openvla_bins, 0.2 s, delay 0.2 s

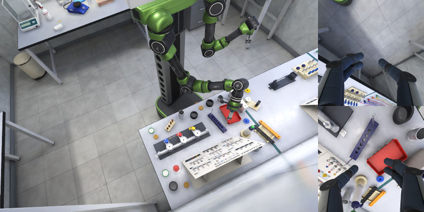R 470 47 1158, 10 48 87, 29 -85 44, 59, tips 0 -39 146, 12 38 147, -12 38 147. L 745 -557 1437, 29 41 86, 29 -90 33, 34, tips 0 26 145, 12 -25 146, -12 -25 146. Base. Camera 1218, -10 -48 -87

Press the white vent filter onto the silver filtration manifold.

159 107 135 127 121 116 120 128 128 128 128 128 128 128 128 128 128 128 128 128 128 128 69 128 128 128 128 128 128 128 128 128 128 128 128
